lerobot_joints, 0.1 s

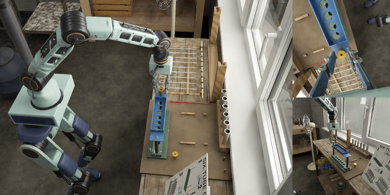R joints 12 37 35 91 -23 59 -56, 553 114 1002, 1 0 -100, -100 8 -1, 35. Torso joints 386. Base. Camera 637 -850 2017, -11 66 -74, 99 12 -4
{"j1.pos": 11.9, "j2.pos": 36.9, "j3.pos": 34.6, "j4.pos": 90.9, "j5.pos": -23.4, "j6.pos": 59.2, "j7.pos": -56.0, "grip.pos": 26, "t1.pos": 386.1, "forward.pos": 0.0, "left.pos": 0.0, "turn_left.pos": 0.0}

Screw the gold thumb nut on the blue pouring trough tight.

{"j1.pos": 11.9, "j2.pos": 36.9, "j3.pos": 34.6, "j4.pos": 90.8, "j5.pos": -23.3, "j6.pos": 59.3, "j7.pos": -56.0, "grip.pos": 10, "t1.pos": 386.1, "forward.pos": 0.0, "left.pos": 0.2, "turn_left.pos": 0.0}
